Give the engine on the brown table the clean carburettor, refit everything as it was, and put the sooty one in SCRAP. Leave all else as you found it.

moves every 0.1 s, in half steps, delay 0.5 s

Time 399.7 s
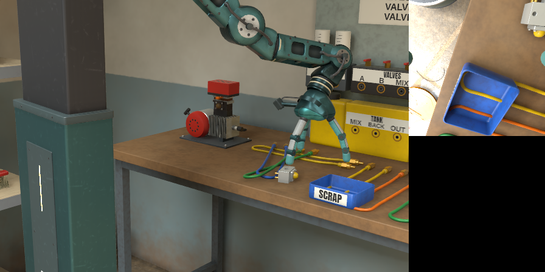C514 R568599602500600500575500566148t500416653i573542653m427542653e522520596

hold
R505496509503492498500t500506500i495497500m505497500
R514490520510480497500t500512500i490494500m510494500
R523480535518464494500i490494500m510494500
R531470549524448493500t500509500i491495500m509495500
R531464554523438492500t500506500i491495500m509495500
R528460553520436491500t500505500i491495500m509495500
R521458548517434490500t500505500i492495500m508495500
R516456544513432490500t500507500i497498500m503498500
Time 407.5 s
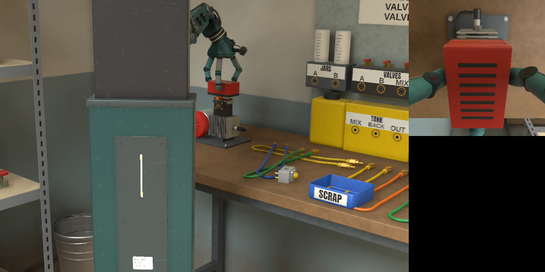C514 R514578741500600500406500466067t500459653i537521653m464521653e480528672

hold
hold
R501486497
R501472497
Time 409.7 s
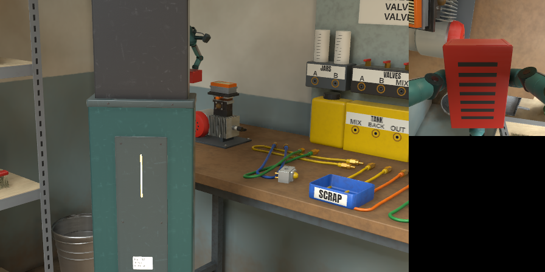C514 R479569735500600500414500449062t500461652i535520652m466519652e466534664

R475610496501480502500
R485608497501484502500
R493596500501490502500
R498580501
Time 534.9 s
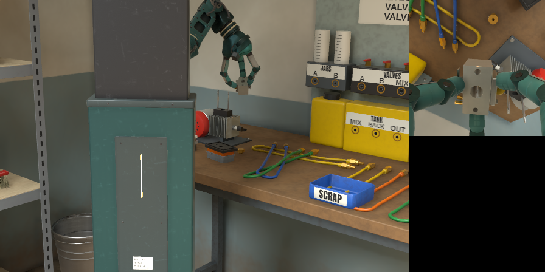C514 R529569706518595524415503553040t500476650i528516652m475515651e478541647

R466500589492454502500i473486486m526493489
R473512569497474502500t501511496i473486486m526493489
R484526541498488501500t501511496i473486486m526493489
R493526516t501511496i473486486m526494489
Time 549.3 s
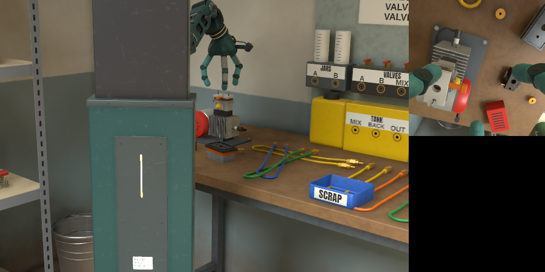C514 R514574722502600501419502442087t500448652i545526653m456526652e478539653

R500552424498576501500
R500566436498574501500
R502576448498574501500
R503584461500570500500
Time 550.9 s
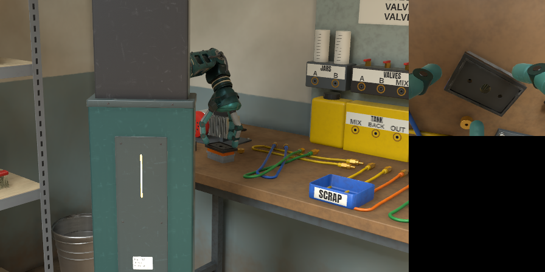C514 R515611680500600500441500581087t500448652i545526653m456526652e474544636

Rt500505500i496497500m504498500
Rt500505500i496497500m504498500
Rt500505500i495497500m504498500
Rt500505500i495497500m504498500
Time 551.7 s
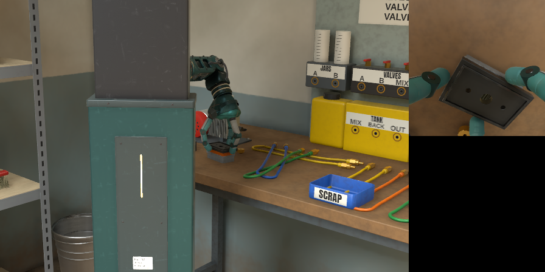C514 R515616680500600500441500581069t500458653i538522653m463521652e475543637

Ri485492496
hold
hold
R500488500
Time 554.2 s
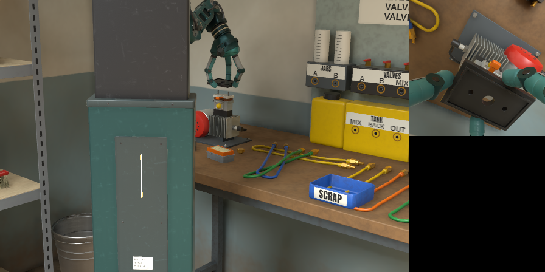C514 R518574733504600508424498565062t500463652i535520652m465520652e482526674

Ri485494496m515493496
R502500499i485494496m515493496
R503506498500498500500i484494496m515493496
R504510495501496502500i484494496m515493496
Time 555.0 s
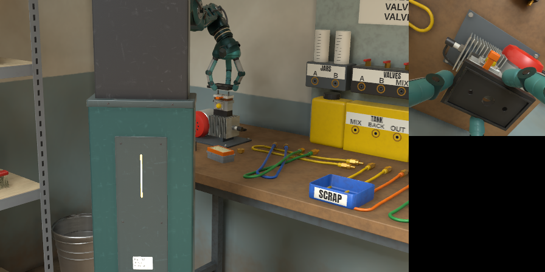C514 R518578737500600500423500564062t500463652i535520652m465520652e486515686

R500504500i484495496m515493496
Ri484495496m515494496
Ri484495496m515494496
Ri484495496m515494496
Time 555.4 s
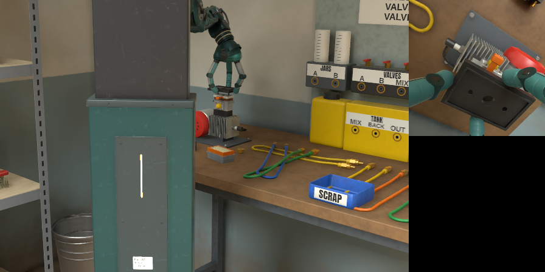C514 R519581737499600500422499563062t500463652i535520652m465520652e486515685

R500502500i484495496m515494496
R500508500i484495496m516494496
R500512500502500499500i484495496m516494496
R500512500i484495496m516494496
R500508500i484495496m516494496
R500504500i484495496m516494496
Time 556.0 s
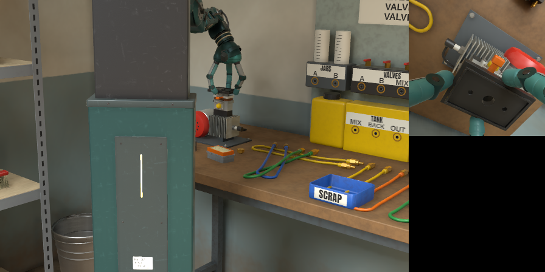C514 R519582737499600500422499563062t500463652i535520652m465520652e486515685

Ri484495496m516494496
Ri484495496m516494496
Ri484495496m516494496
Ri484495496m516494496
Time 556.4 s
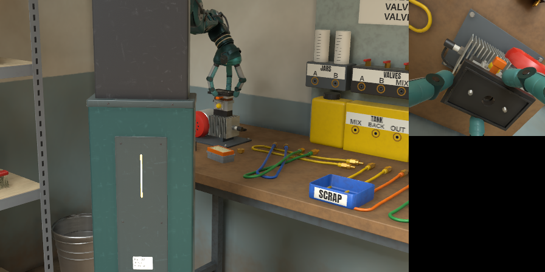C514 R519584737500600501422499563062t500463652i535520652m465520652e486515685

Rt500508498i485495496m515494496
Rt500504499i492498498m507497498
Rt500499500i500500501m500500501
Ri501501500m499500500
Rt500498500i501501500m499501500
Rt500498500i502501500m499501500
Rt500496500i503502500m497501500
Rt500494500i504503500m495503500
Ri503502500m496502500
Rm498501500
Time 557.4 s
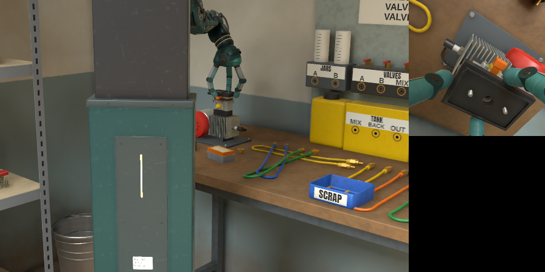C514 R519584737500600501422499563066t500461652i536521653m463521652e486515685

Rt500498501
R500492500
R500482500t500499500
R500474500
R500470500
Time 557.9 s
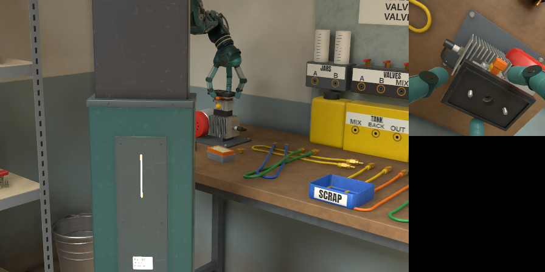C514 R519584737500600501422499563076t500455652i540523653m459523652e486515685

R499478498
R499490498
hold
hold
R491492496t500503500i497498500m503498500
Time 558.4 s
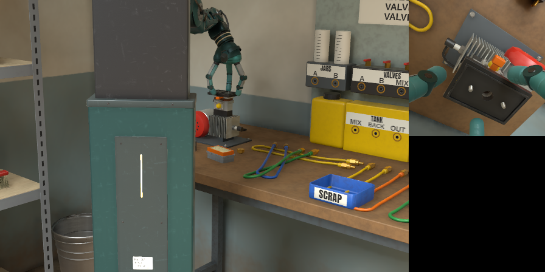C514 R519581737500600501422499563077t500454652i540523653m459523652e486516684

R479486487502498499500t500509500i492495500m508496500
R460490475511496496500t500512500i489494500m510494500
R445496465521494493500t500512500i489494500m510494500
R432500454526490490500t500512500i489494500m511494500
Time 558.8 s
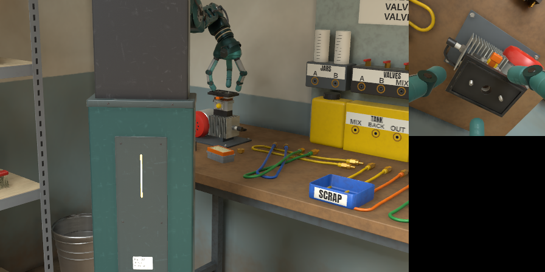C514 R518578736500600501422499563077t500454652i540523653m459523652e486516684

R421500446526484490500t500511500i489494500m510494500
R412502440523478492500i496498500
R410504439515476494500t500503499i494497498m505497498
R412510442510476497500t500501500i498499500m501499500
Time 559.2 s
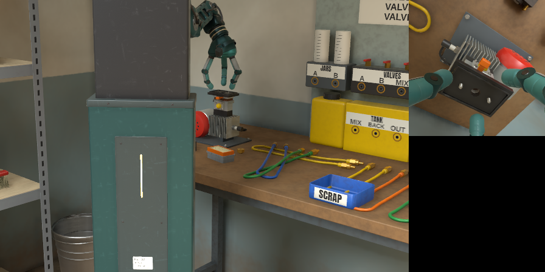C514 R513576733502600507421497561059t500463652i533519653m467519653e482522679

R414518446503476498500i498499500m501499500
R416528447498476501500t500505499i494497498m506497498
R419540447494476501500t500501500i499499500m501500500
R425554453489476502500t500501500i498499500m502499500
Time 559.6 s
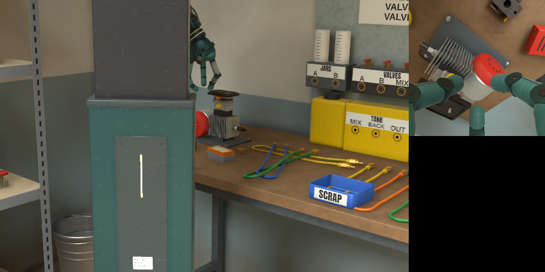C514 R496576722507597525414493550036t500475652i523513653m477513653e472538657

R433566460482474501500t500504499i494497498m505497498
R446578466478476501500t500499500i500500501m499500500
R458590476475476501500t500504499i495497498m504498498
R469596483477478500500t500498501i504502501m497501502
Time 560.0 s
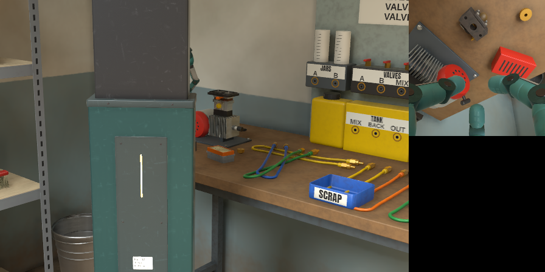C514 R480579712504596528407494536031t500476652i520512652m479512652e466543640

R478596490481484499500i503502501
R487586494486490499500
R494566497491494501500
R497542499496498500500
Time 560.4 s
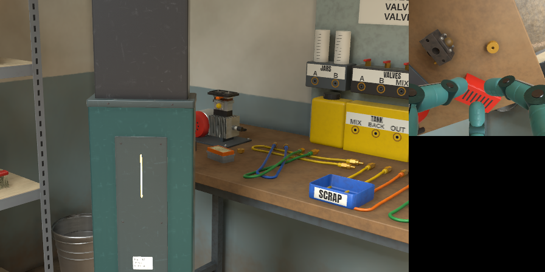C514 R465595702500599515402497518024t500479651i516509651m483510651e464544633

hold
R500502500500500500500
hold
hold
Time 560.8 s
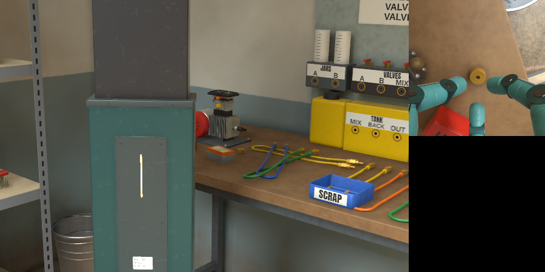C514 R461615700500600501400500508028t500478652i519511652m481511652e462544638

R501510502
R503520501500498500500
R501522502
R501520502
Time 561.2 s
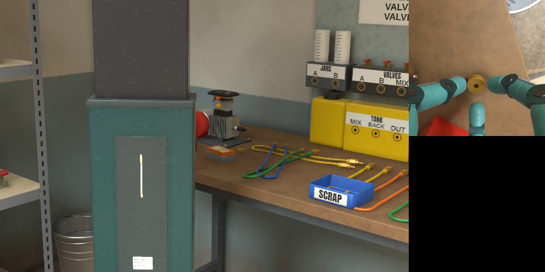C514 R461618699500600500400500507028t500478652i519511652m481511652e462543640

R500514500
hold
hold
hold
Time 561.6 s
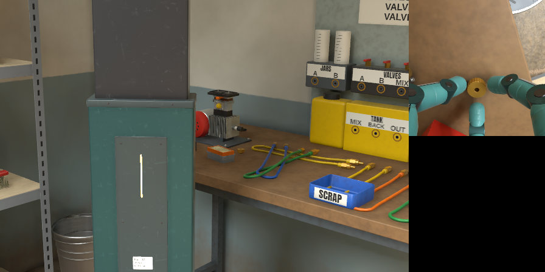C514 R461621700500600500400500506028t500478652i519511652m481511652e462543640

Rt500504500i496498500m504498500
hold
Rt500504500i496497500m504498500
Rt500504500i495497500m504497500
Rt500504500i499500500m501500500
Rt500501499i497498498m503498498
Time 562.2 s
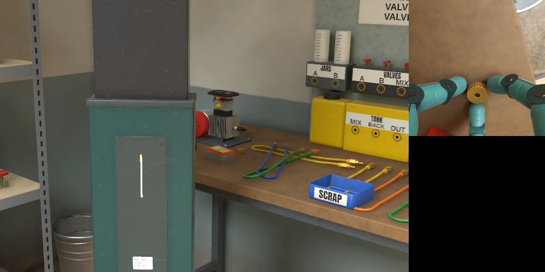C514 R461623700500600500400500506028t500478652i519511652m481511652e461543641

Rt500505497i492495495m508495495
Rt500509495i486492492m514492492
Rt500510495
hold
hold
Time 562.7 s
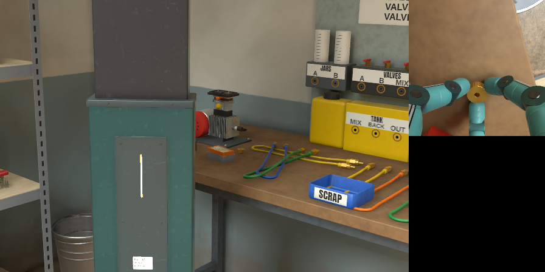C514 R461623700500600500400500506020t500482653i516509653m484509653e461543641

R500488500
R500472500m513492493
R503446501500496500500
R505424504500492500500
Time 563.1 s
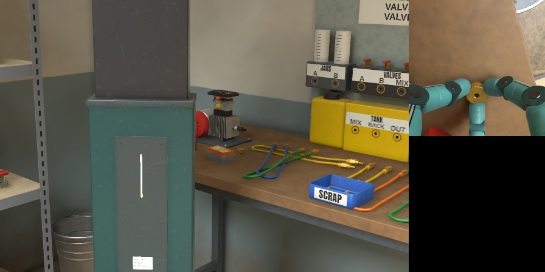C514 R461623700500600500400500506018t500483652i515508652m485509652e461543641

R510408506500484500500
R517400509500476500500
R528398516500470500500
R539404524497466499500
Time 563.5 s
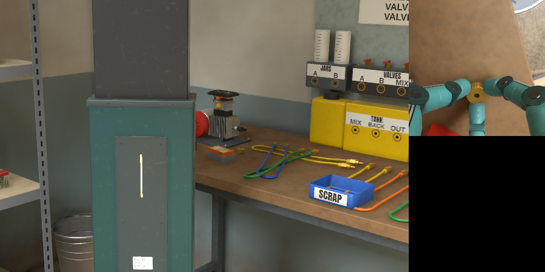C514 R461620700500600500400500506017t500483651i514508652m485509652e462543640

R550412531497464499500
R560422537500464500500
R571434542502464499500
R580446546502462499500
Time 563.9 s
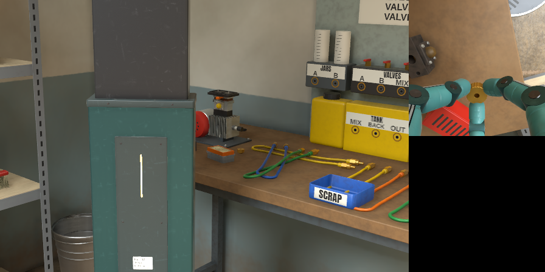C514 R463602701500600501400500495017t500483651i514508652m485509652e463544636

R584458551499462498500
R588470553499464498500
R591482554502464499500
R593492553502464499500
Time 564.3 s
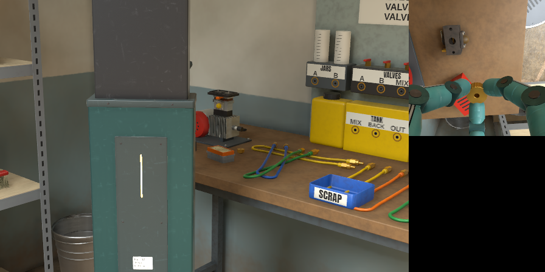C514 R473584707499600500404499471017t500483651i514508652m485509652e465543639

R591496554502466499500
R589498555502468499500
R583502549502476499500
R571508542502484499500
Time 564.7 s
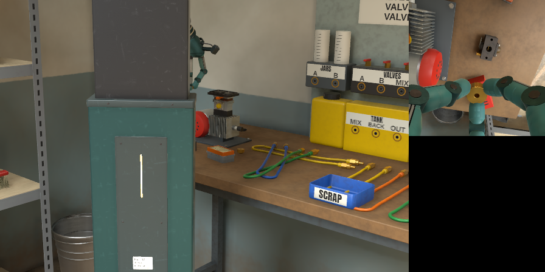C514 R490574717500600499416499446017t500483651i514508652m485509652e469541648

R546520529
R522528515
R505522504
hold
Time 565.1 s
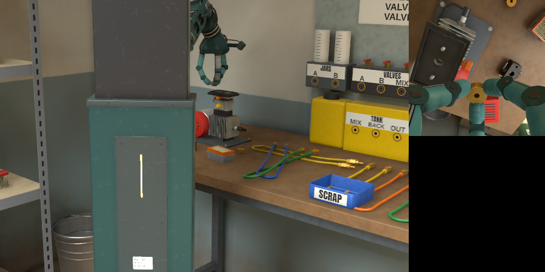C514 R509573729500600499432499427017t500483651i514508652m485509652e478537657

R497500499500500500500
hold
R500500500
R499502498
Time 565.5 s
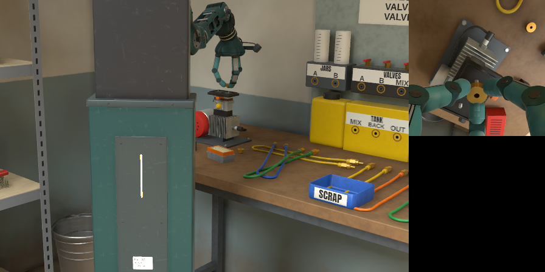C514 R521577735500600500437500422017t500483651i514508652m485509652e484533663

R499502498
R499504498
R500506500
R500508500
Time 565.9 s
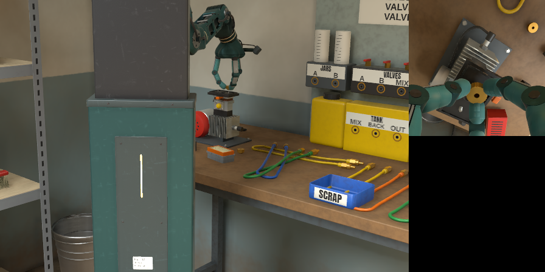C514 R520578735500600500437500422017t500483651i514508652m485509652e484533663

R500508500500506500500
R499506498500544500500
R500502500500588500500
R500500500500612500500
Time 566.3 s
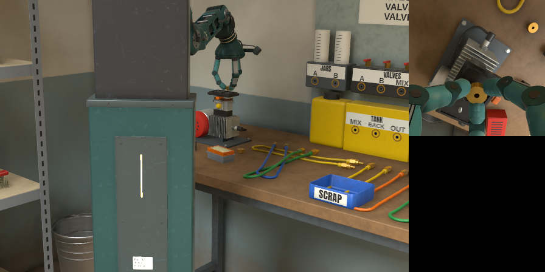C514 R520578735500600500437500422017t500483651i514508652m485509652e484533662

R500500500499614498500
R501500502499616498500
R501500502500616500500
R501498502500616500500
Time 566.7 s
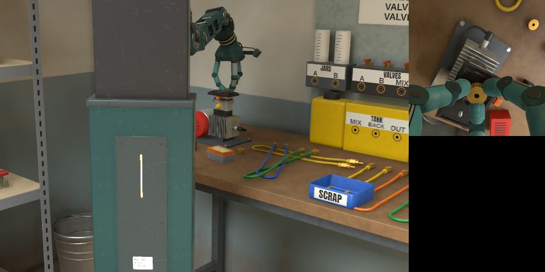C514 R520580735500600500428500430017t500483651i514508652m485509652e483533663

R501498502498608501500
R503498501498568501500
R503498501500526500500
hold
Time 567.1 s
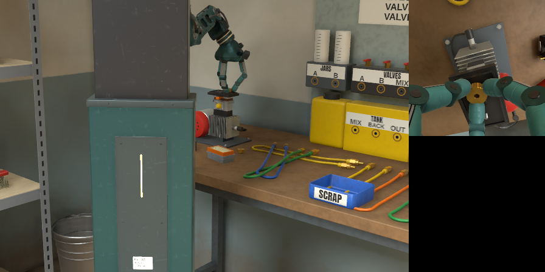C514 R520580735500600500400500505017t500483651i514508652m485509652e483527673

hold
Rt500506497i490495495m510493495
Rt500502499i497498498m504498498
Rt500499500i501500500m499500500
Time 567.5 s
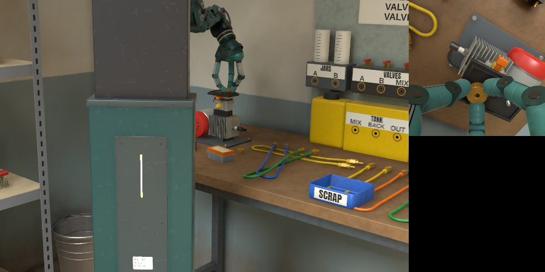C514 R520580735500600500427500568017t500484651i515508652m485509652e487515685

Rt500499500m499501500
Rt500498500i501501500m498501500
Rt500497500i501501500m498501500
Rt500496500i503501500m497502500
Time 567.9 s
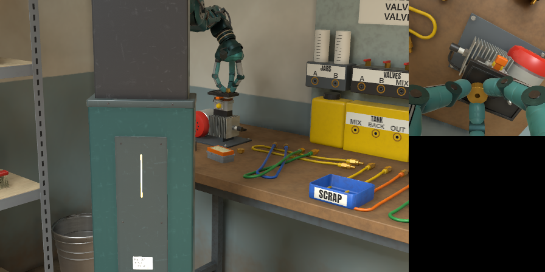C514 R520580735500600500429501570017t500484651i515508652m485509652e487514685

Rt500498500i502501499
Rt500499500
Rt500499501i502501500
R499500498500496500500t500498501m499501500
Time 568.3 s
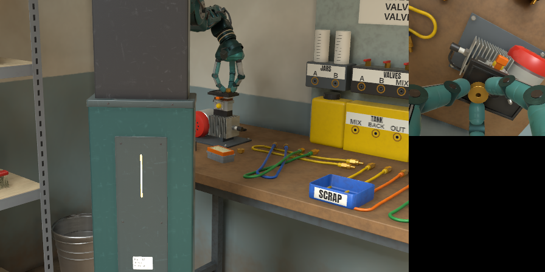C514 R521580735500600500428500570021t500482651i517510653m483510652e487514685

R498498501500478500500t500497501
R498496501500460500500
R498498501500468500500
hold
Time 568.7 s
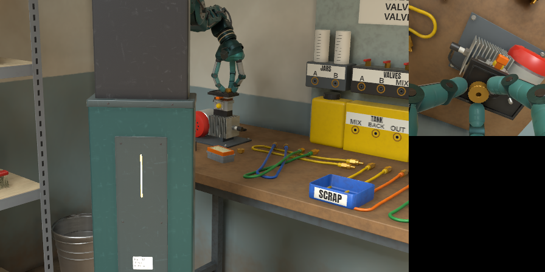C514 R521580735500600500428500570027t500479651i519511652m480511652e487514685

R500500500500498500500
R500500500
hold
R502500499
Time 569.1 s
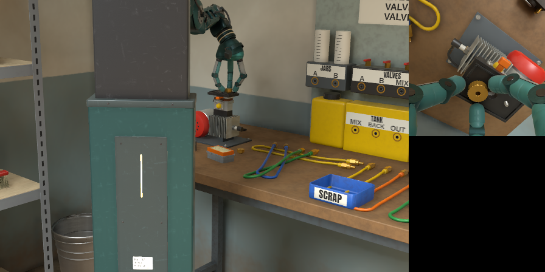C514 R520579735500600500417500555031t500476652i520512652m479512652e486517683

R515500489
R526500485
R525500499
R512500521
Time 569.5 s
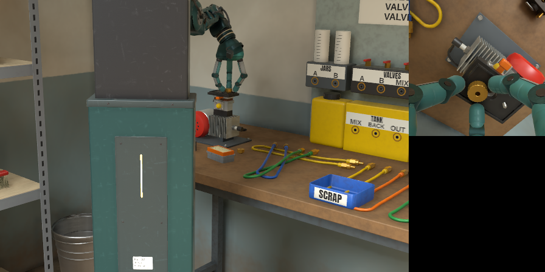C514 R520579735500600500415500553031t500476652i520512652m479512652e486518682

R496500533
R483500535
R476498530i493496498
R471498517i491495497
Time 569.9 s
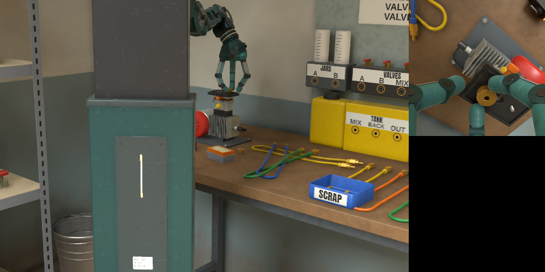C514 R524579734500600500416500553031t500476652i520512652m479512652e487519681

R468500497
R473500481i499500500
R478500469
R483502462i502501501
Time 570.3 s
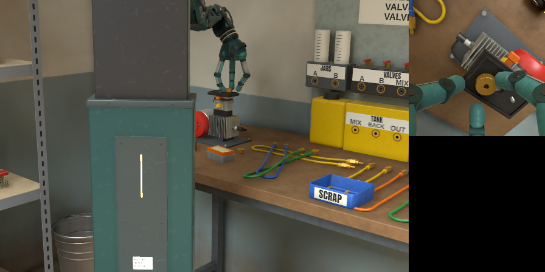C514 R522579739500600500415500553035t500476652i526515654m479512652e488514686

R493502465t500507498
R509502472t500506498
R525502483t500502499
R537500492t500499500
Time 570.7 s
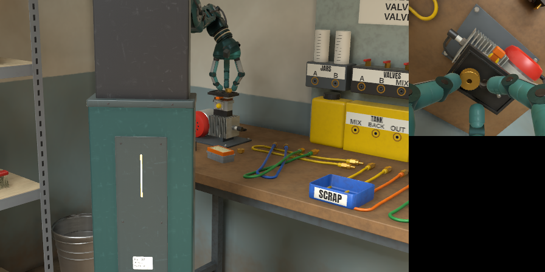C514 R518579738501600500416500554034t500470654i519511652m479512652e485516685

R541500499
R535502510m506497499
R522500522m507496498
R506498531m502499499
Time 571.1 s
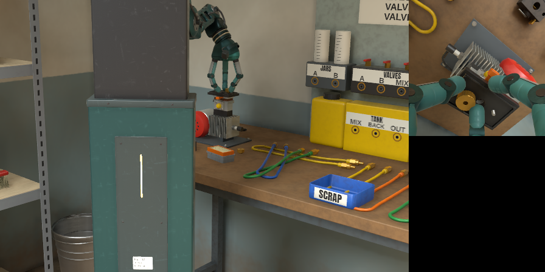C514 R517579732500600500415500553032t500477652i521512652m477513653e483523678

R489498534
R480498537m499501500
R473500529i493496498
R471500514i492495497
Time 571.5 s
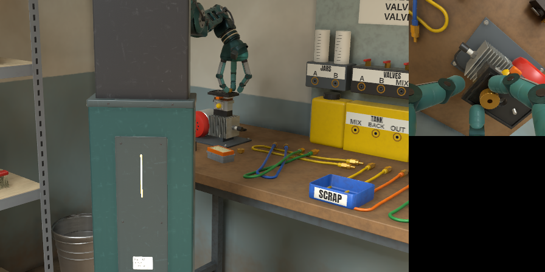C514 R525579733500600500416500553032t500476652i521512652m478512653e487520680

R469502495i496498498
R472500479i499500500
R477500467i501501501
R484502463t500506499
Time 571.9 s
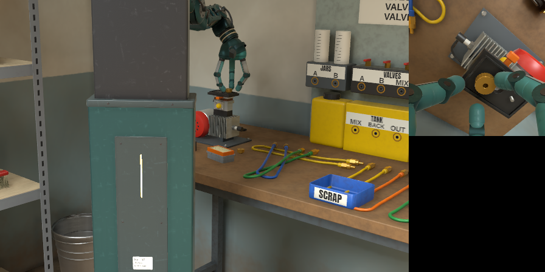C514 R522579739500600500415500553035t500476652i525515654m479512652e488514686

R497502467t500508498
R515500473t500506499
R528500484t500501500
R538500494t500499500
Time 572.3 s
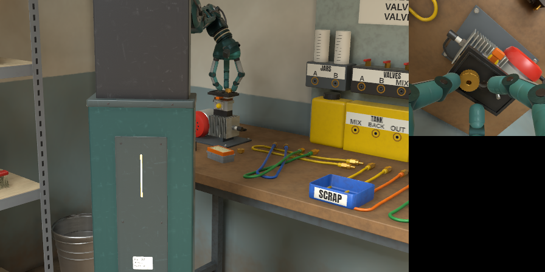C514 R518579739501600500416500554034t500471654i520511652m479512652e484516684

R540502502
R532502512m507496499
R520500523t500499500m506496498
R505498532m502499500
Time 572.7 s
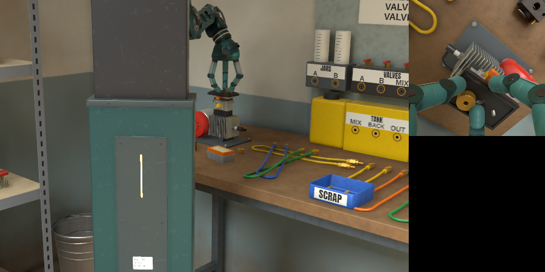C514 R517579732500600500415500553032t500478652i521512653m477514653e483523678

R489498534
R480498537m499501500
R475500528i493496497
R470500512i492495497
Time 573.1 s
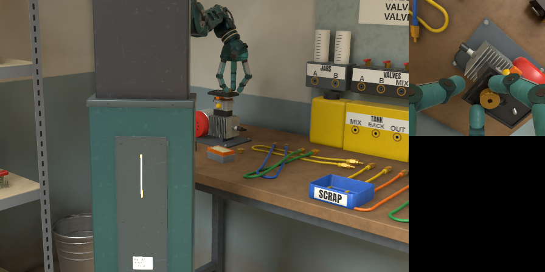C514 R524579733500600500416500553032t500476652i521512653m479512653e487520680

R468500493i496498498
R473500477i499500500
R477500465i501501501
R485502462t500506499
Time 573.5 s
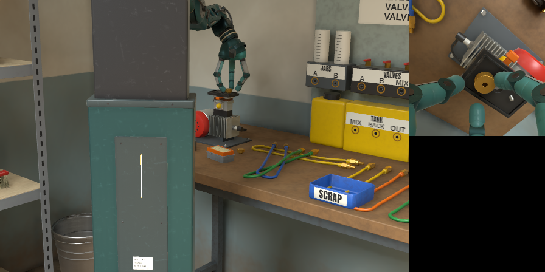C514 R522579739500600500415500553035t500476652i525514654m480512652e488513686

R501500469t500508498
R517502477
R529502486t500501500
R537502492t500499500
